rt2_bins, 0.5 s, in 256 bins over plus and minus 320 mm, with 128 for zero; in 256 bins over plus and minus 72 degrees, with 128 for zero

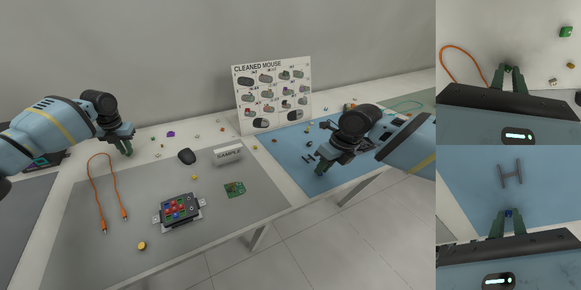R 552 -363 24, 0 1 -100, 36 -93 -1, 19. L 650 361 22, 1 1 -100, 9 -100 -1, 18. Base. Head 0 43. Camera 215 0 458, 73 0 -68, 0 -100 0

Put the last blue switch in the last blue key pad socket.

0 128 128 128 128 128 128 249 128 128 128 128 128 128 253 128 128 128 128 128
